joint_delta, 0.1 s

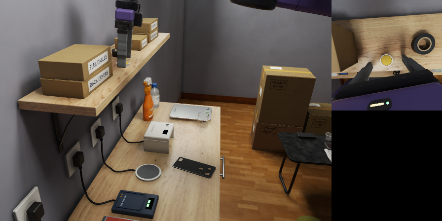R joints -115 99 87 49 -91 -93 146, 286 707 452, -2 10 -99, 98 17 0, 100. Torso joints 585. Camera -489 439 665, 89 16 -43, 18 -98 1

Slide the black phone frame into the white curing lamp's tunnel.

R457516500592478497457500
